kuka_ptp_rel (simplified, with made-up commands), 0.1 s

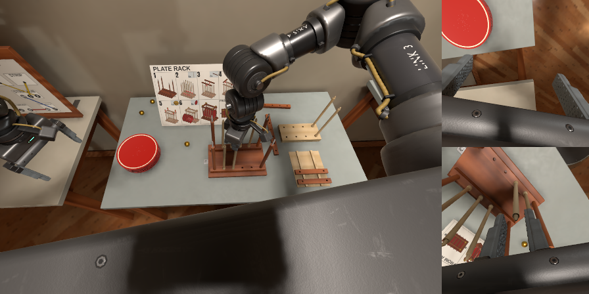R joints 96 16 -111 123 -71 -5 142, 403 -123 1043, 0 0 -100, -79 62 0, 26. L joints 119 59 -122 129 -75 7 -143, 402 381 1132, 0 0 -100, -87 50 0, 110. Torso joints 895. Base. Head -11 61. Camera 115 -12 1573, 47 -9 -88, -18 -98 0

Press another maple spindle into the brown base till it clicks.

R: PTP_REL {A1 2.64, A2 2.25, A3 -1.60, A4 1.09, A5 1.54, A6 1.43, A7 -1.50}
L: PTP_REL {A1 -0.28, A2 -0.13, A3 -0.05, A4 -0.06, A5 0.17, A6 -0.25, A7 0.07}
SET_torso({t1 1.7})
